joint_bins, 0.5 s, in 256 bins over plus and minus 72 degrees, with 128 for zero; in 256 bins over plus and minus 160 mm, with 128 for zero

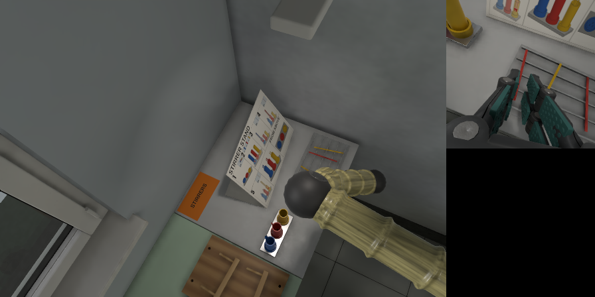R joints 97 3 -39 117 -41 74 29, 583 -518 80, 64 10 -77, 16 -99 0, 15. Torso joints 802. Base. Camera 528 32 1467, 33 -34 -88, -86 -49 -13

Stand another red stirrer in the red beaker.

124 128 130 122 131 126 129 34 128 128 128 128
